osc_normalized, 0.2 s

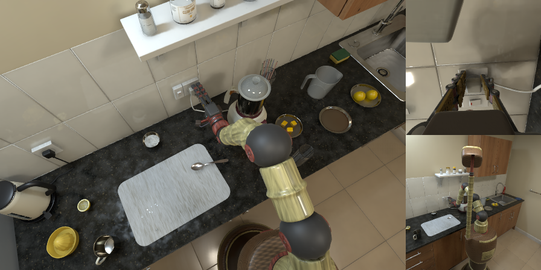R 871 156 190, 97 24 0, 0 2 -100, 38. Base. Camera 226 237 1062, 42 -5 -90, -23 -97 -5

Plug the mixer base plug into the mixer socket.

[0.015, 0.002, 0.001, 0.000, 0.000, 0.000, 0.99, 0.000, 0.000, 0.000]
